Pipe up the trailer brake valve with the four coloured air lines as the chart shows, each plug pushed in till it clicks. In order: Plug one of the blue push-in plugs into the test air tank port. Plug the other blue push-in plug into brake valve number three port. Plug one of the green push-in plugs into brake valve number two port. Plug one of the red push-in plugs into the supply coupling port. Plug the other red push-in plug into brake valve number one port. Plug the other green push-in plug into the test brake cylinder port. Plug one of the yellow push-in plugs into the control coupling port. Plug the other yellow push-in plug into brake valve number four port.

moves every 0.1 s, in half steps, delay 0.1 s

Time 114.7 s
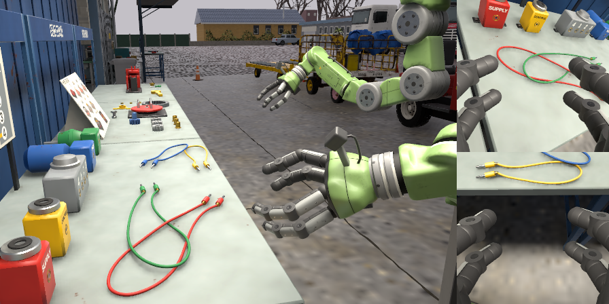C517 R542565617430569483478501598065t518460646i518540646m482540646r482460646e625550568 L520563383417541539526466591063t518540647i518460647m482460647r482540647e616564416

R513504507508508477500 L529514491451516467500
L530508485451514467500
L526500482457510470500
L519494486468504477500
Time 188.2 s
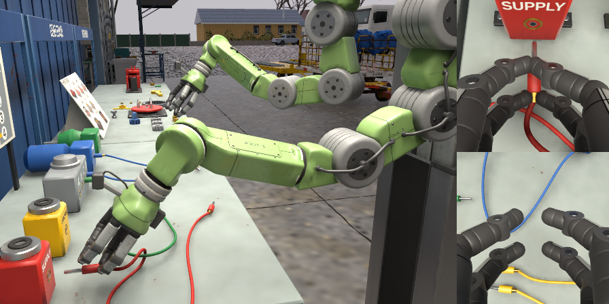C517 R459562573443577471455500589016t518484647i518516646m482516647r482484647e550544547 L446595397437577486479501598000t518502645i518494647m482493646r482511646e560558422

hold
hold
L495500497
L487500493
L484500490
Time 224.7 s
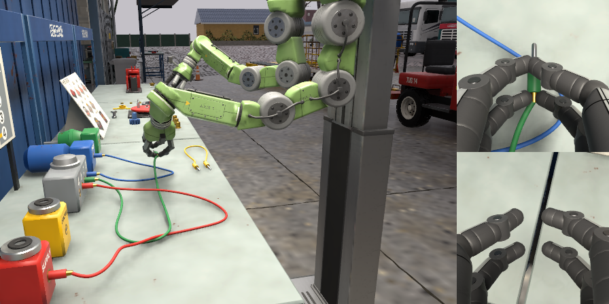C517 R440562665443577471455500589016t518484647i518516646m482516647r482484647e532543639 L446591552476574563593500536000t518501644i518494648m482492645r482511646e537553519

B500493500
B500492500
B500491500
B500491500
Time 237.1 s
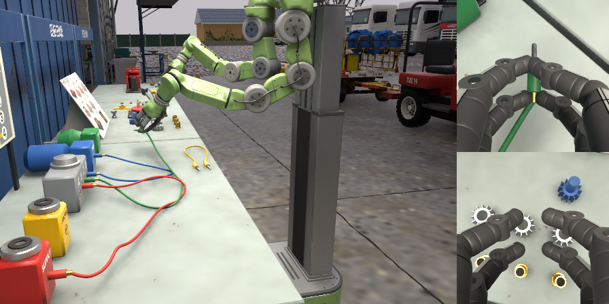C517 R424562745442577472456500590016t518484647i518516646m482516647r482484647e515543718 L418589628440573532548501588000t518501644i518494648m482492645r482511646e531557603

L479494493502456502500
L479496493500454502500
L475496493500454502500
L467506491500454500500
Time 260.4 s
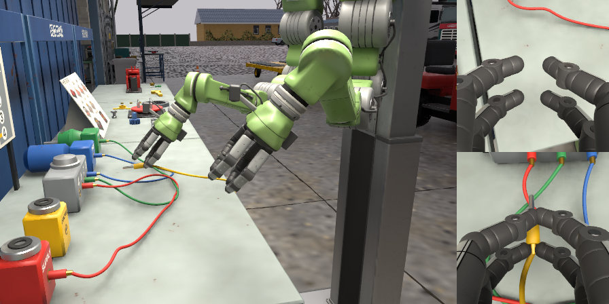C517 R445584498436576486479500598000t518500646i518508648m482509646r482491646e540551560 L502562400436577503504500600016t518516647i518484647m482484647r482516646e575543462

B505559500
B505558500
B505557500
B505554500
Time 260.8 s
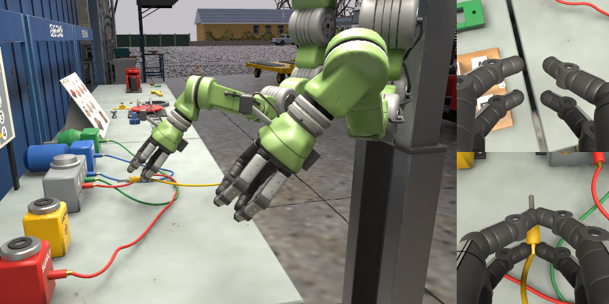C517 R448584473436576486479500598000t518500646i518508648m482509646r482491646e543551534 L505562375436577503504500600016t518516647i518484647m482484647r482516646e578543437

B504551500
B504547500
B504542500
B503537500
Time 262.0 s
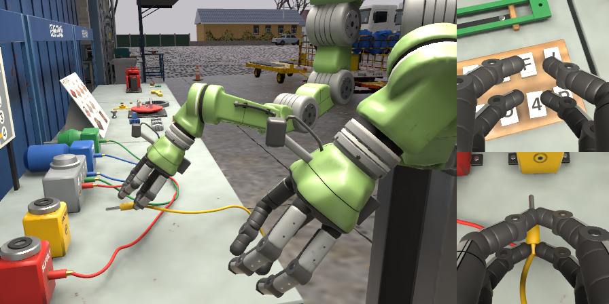C517 R452584438436576486479500598000t518500646i518508648m482509646r482491646e547552500 L509562340436577503504500600016t518516647i518484647m482484647r482516646e582543402

hold
hold
hold
hold
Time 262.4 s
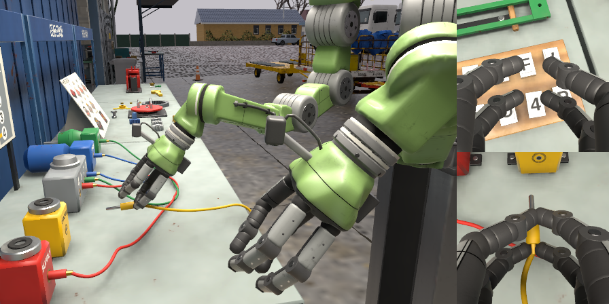C517 R453584438436576486479500598000t518500646i518508648m482509646r482491646e547551499 L509562340436577503504500600016t518516647i518484647m482484647r482516646e582543402

hold
hold
hold
hold
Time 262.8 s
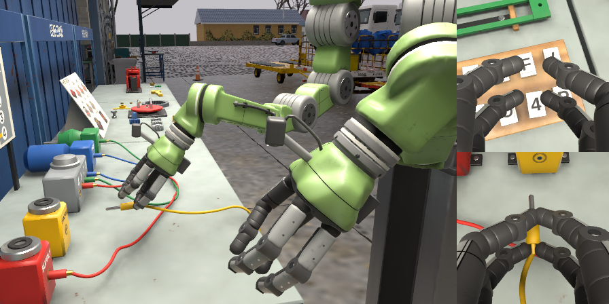C517 R452584438436576486479500598000t518500646i518508648m482509646r482491646e547551499 L509562340436577503504500600016t518516647i518484647m482484647r482516646e582543402

hold
R486510507499502504500e498494502
R469524512498502508500e489500502 Le500494500
R447538507498502508500
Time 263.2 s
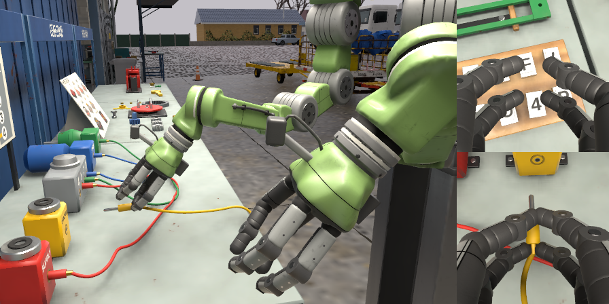C517 R449587439434574487480500598000t518500646i518508648m482509646r482491646e546551500 L509562340436577503504500600016t518516647i518484647m482484647r482516646e582542402

R434546501497502505500
R446536497497502504500
R468522497
R486506499
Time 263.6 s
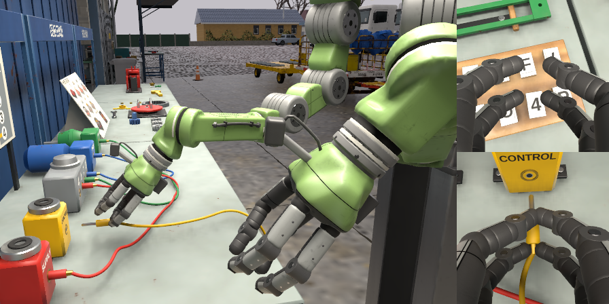C517 R437595438432573487482500598000t518500646i518508648m482509646r482491646e539551496 L509562340436577503504500600016t518516647i518484647m482484647r482516646e582542402

hold
R504498503
hold
hold
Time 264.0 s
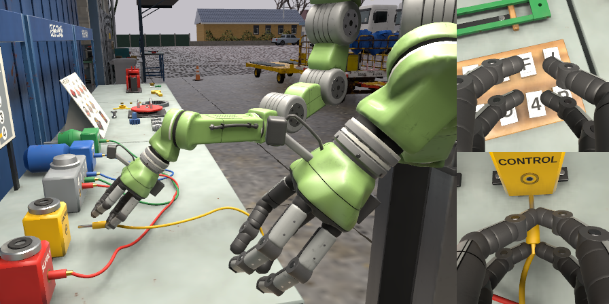C517 R437595438432572487482501598000t518500646i518508648m482509646r482491646e539551496 L510562340436577503504500600016t518516647i518484647m482484647r482516646e582542402

hold
hold
hold
hold
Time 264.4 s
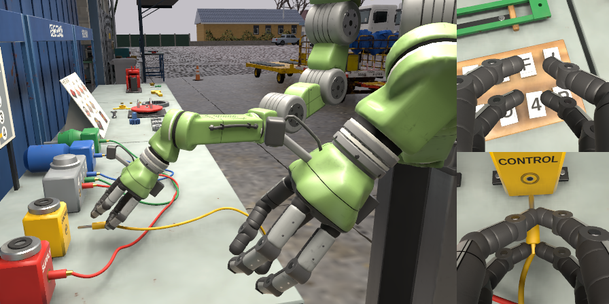C517 R437595438432572487482501598000t518500646i518508648m482509646r482491646e539551496 L509562340436577503504500600016t518516647i518484647m482484647r482516646e582542402

hold
hold
hold
R494498501
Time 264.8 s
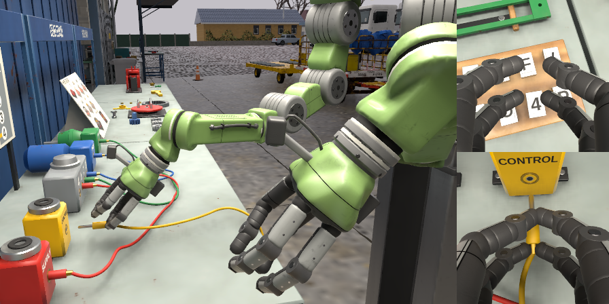C517 R437595438432572487482501598000t518500646i518508648m482509646r482491646e539551496 L509562340436577503504500600016t518516647i518484647m482484647r482516646e582542402

R488500500500500502500
R484500499
R482500500500498502500
R480498500
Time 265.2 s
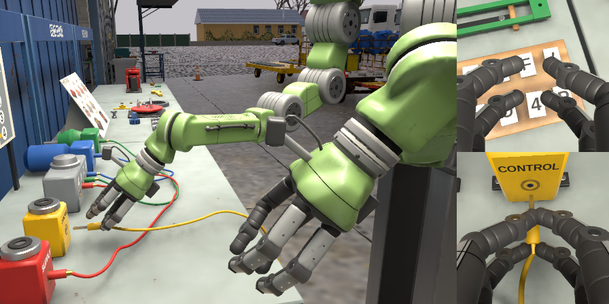C517 R433596438431572486481500598000t518500646i518508648m482509646r482491646e536550495 L509562340436577503504500600016t518516647i518484647m482484647r482516646e582542402

R482498498
R486498497
R490496500
hold
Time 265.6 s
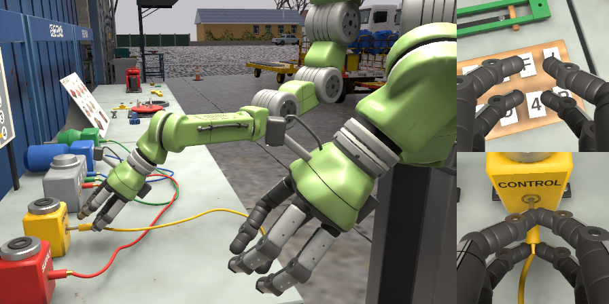C517 R430596437431571486481500598000t518500646i518508648m482509646r482491646e534548494 L509562340436577503504500600016t518516647i518484647m482484647r482516646e582542402

R500498502
hold
hold
hold
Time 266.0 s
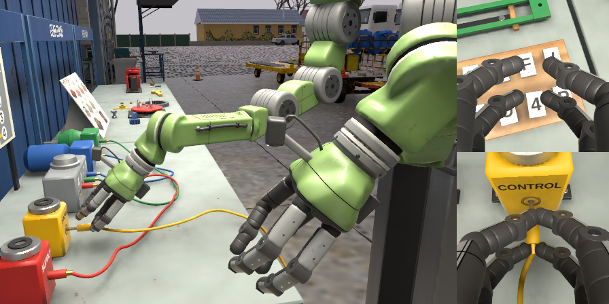C517 R429596437431571486481500598000t518500646i518508648m482509646r482491646e533548494 L509562340436577503504500600016t518516647i518484647m482484647r482516646e582542402

hold
hold
R500498502498500510500
R496498501496502520500
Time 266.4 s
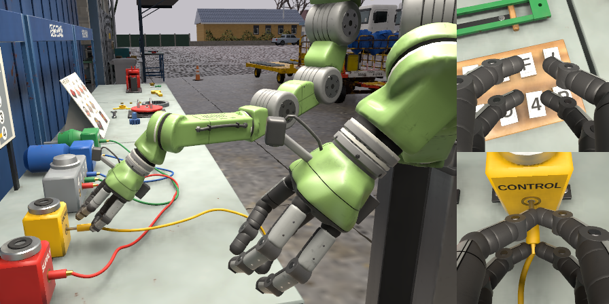C517 R429596437430570486480500598000t518500646i518508648m482509646r482491646e534549494 L509562340436577503504500600016t518516647i518484647m482484647r482516646e582542402

R496496501495502525500
R495496503492500529500
R493496503492500529500
R492498500494500527500
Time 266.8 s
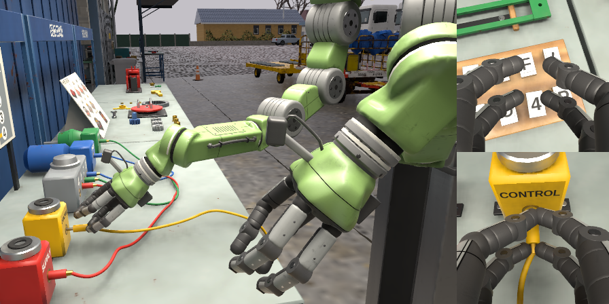C517 R428595437418554483481501598000t518500646i518508648m482509646r482491646e539555496 L510562340436577503504500600016t518516647i518484647m482484647r482516646e582542402

R486498499496500520500
R476498497
R468496495
R468496495
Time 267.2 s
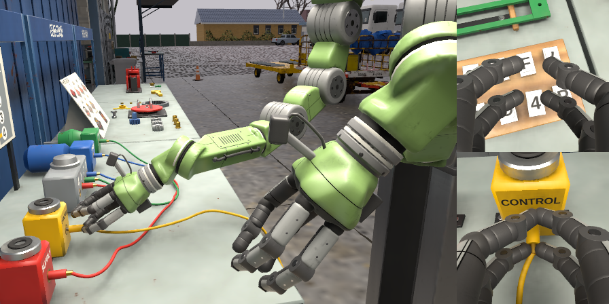C517 R425595436414548482480501598000t518500646i518508648m482509646r482491646e538556496 L510561340436577503504500600016t518516647i518484647m482484647r482516646e582542402

R476496499
R480496500m500447446
R489496502
R499496504
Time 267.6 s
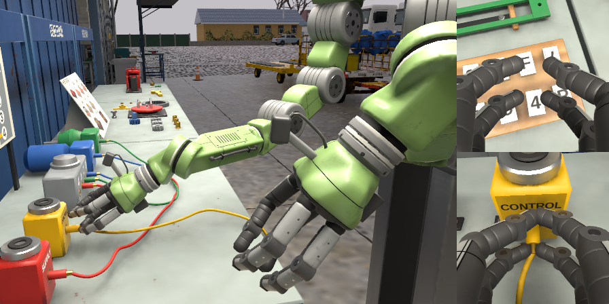C517 R425595436414548482480501598000t518500646i518508648m482509646r482491645e538556496 L510561340436576503504500600016t518516647i518484647m482484647r482516646e582542402

R501498504
hold
hold
hold
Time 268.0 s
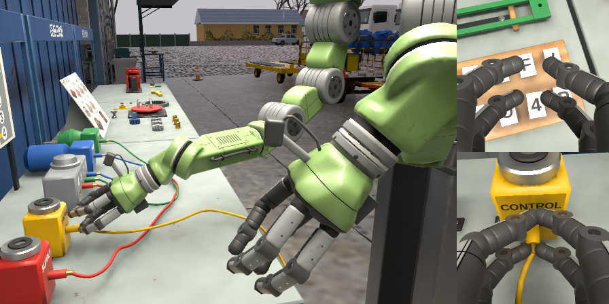C517 R425595436414547482480501598000t518500646i518508648m482509646r482491646e539557496 L509562340436577503504500600016t518516647i518484647m482484647r482516646e582542402

hold
hold
L502498502
hold
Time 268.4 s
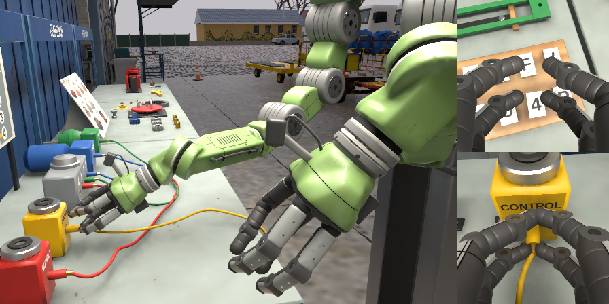C517 R425595436414547482480501598000t518500646i518508648m482509646r482491646e539557496 L509562340436577503504500600016t518516647i518484647m482484647r482516646e582542402

hold
hold
hold
hold
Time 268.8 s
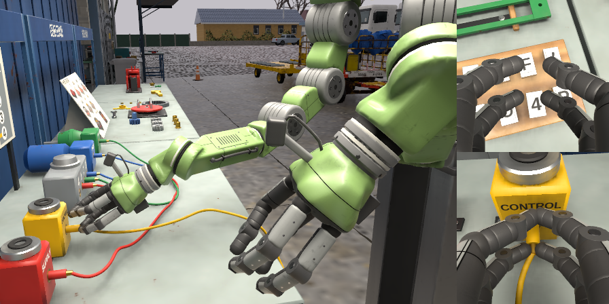C517 R425595436414547482480501598000t518500646i518508648m482509646r482491646e539557496 L509562340436577503504500600016t518516647i518484647m482484647r482516646e582542402

hold
hold
hold
hold
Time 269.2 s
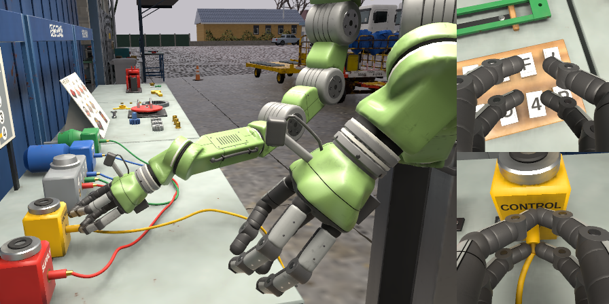C517 R425595436414547482480501598000t518500646i518508648m482509646r482491646e539557496 L509562340436577503504500600016t518516647i518484647m482484647r482516646e582542402

hold
hold
hold
hold
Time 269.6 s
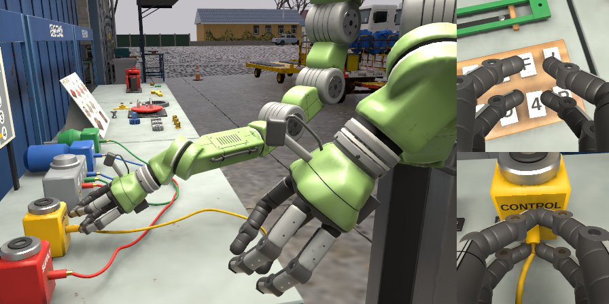C517 R425595436414547482480501598000t518500646i518508648m482509646r482491646e539557496 L509562340436577503504500600016t518516647i518484647m482484647r482516646e582542402

hold
hold
hold
hold
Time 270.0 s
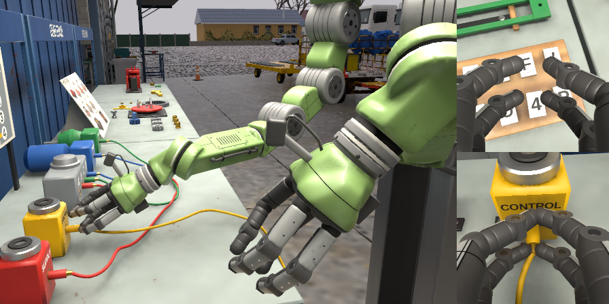C517 R425595436414547482480501598000t518500646i518508648m482509646r482491646e539557496 L509562340436577503504500600016t518516647i518484647m482484647r482516646e582542402

hold
hold
hold
hold
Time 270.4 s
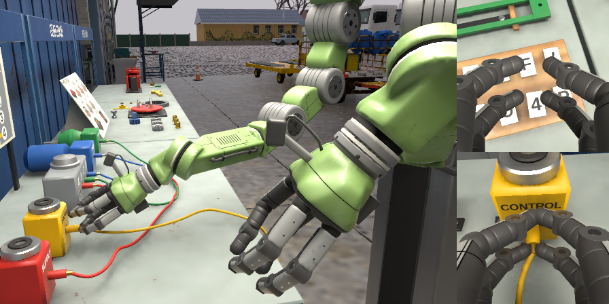C517 R425595436414547482480501598000t518500646i518508648m482509646r482491646e539557496 L509562340436577503504500600016t518516647i518484647m482484647r482516646e582542402

hold
hold
hold
hold
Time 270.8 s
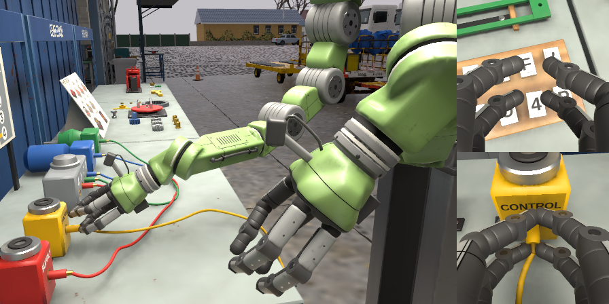C517 R425595436414547482480501598000t518500646i518508648m482509646r482491646e539557496 L509562340436577503504500600016t518516647i518484647m482484647r482516646e582542402

hold
hold
hold
hold
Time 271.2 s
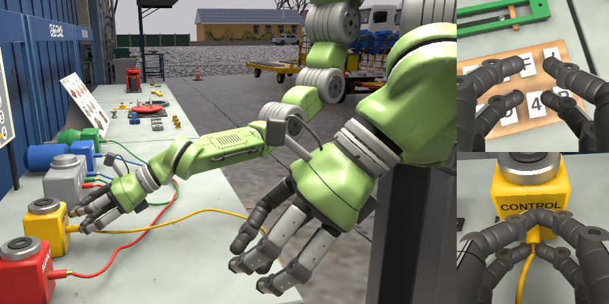C517 R425595436414547482480501598000t518500646i518508648m482509646r482491646e539557496 L509562340436577503504500600016t518516647i518484647m482484647r482516646e582542402

hold
hold
hold
hold
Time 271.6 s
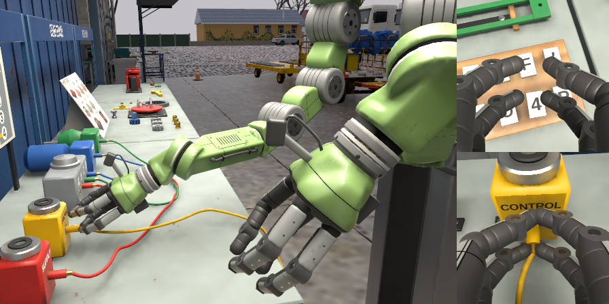C517 R425595436414547482480501598000t518500646i518508648m482509646r482491646e539557496 L509562340436577503504500600016t518516647i518484647m482484647r482516646e582542402

hold
hold
hold
hold
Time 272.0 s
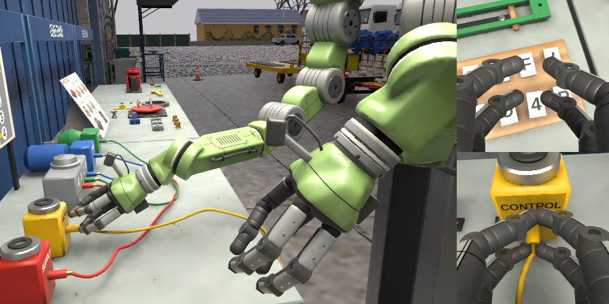C517 R425595436414547482480501598000t518500646i518508648m482509646r482491646e539557496 L509562340436577503504500600016t518516647i518484647m482484647r482516646e582542402

hold
Rt500539465i500446442m500448449r500551450
Rt500524481i500459467m500461471r500539472
Rt500499497i500489492m500489494r500511495
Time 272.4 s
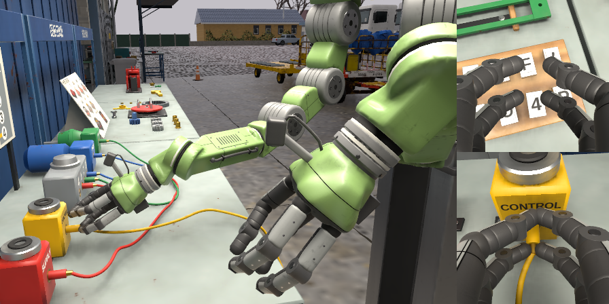C517 R425595436414547482480501598000t518499646i518507648m482509646r482491646e539557496 L509562340436577503504500600016t518516647i518484647m482484647r482516646e582542402

Rt500486501i500508499m500506501r500494501
Rt500488501i500510500m500508501r500493501
Rm500508501r500492501
R502500502m500504501r500496501
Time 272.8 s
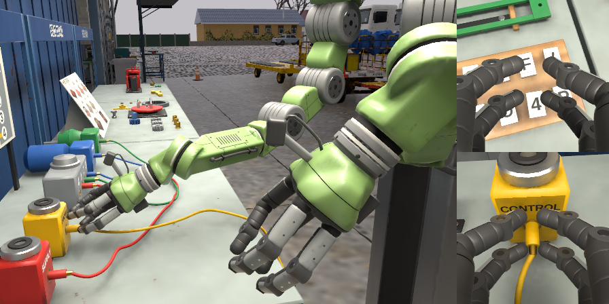C517 R425595436414547482481501598013t518485646i518514646m482516647r482484646e539557496 L509562340436577503504500600016t518516647i518484647m482484647r482516646e582542402

Rm500501500r500499500
Rm500499500r500501500
hold
R507490504500500498500
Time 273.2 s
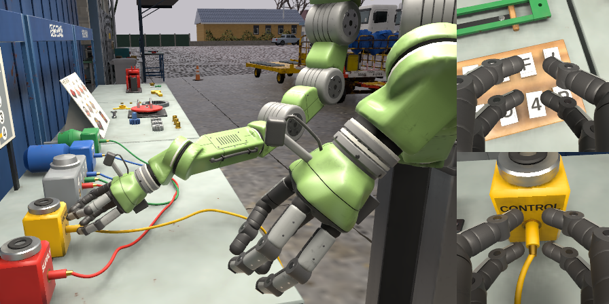C517 R425595436413547482481501598016t518484646i518516646m482516647r482484647e539557496 L509562340436577503504500600016t518516647i518484647m482484647r482516646e582542402

R517472506501500494500
R533448509502500488500
R558430514504500480500
R572428517505498477500
